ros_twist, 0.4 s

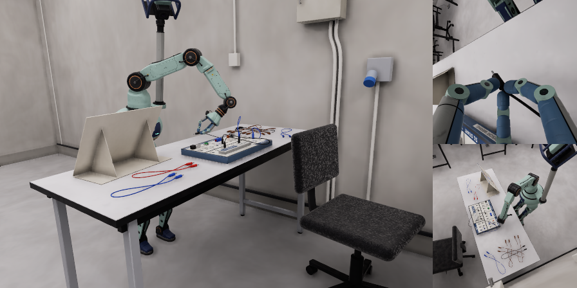R 352 138 811, -44 -60 -67, 49 47 -74, 7, tips 0 -17 147, 9 3 144, -9 2 143. Base. Camera 1603 -1239 1174, -62 75 -23, 78 63 -3

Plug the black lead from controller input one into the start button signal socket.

twist: {linear: {x: 0.038, y: -0.029, z: 0.160}, angular: {x: -0.42, y: -0.81, z: -0.64}}
gripper: {position: 0.000}
thumb: {thumb_x: 0.000, thumb_y: 0.000, thumb_z: 0.000}
index: {index_x: 0.000, index_y: 0.000, index_z: 0.000}
middle: {middle_x: 0.000, middle_y: 0.000, middle_z: 0.000}
cmd_vel: {linear: {x: 0.000, y: 0.000}, angular: {z: 0.000}}
